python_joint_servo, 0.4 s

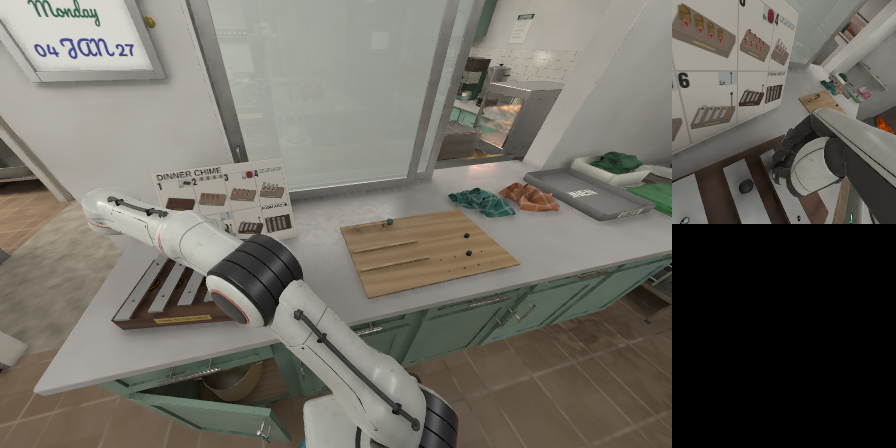R joints -49 42 57 -77 123 69, 571 393 1027, -4 -5 -100, 44 -90 3, 7, tips 21 51 176, 34 79 178, 9 80 178, -14 60 80, -31 60 72. Torso joints 486. Base. Camera 25 140 1563, 75 -17 -64, -21 -98 0
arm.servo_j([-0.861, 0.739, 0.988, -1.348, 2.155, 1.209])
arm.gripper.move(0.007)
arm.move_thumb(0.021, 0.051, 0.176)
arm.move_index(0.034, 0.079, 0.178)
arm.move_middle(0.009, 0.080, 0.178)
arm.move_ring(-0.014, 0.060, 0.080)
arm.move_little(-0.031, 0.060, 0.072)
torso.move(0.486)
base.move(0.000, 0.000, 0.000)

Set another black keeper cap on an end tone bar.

arm.servo_j([-0.860, 0.742, 0.998, -1.337, 2.139, 1.225])
arm.gripper.move(0.000)
arm.move_thumb(0.024, 0.060, 0.174)
arm.move_index(0.032, 0.071, 0.175)
arm.move_middle(0.009, 0.078, 0.177)
arm.move_ring(-0.014, 0.061, 0.079)
arm.move_little(-0.030, 0.059, 0.073)
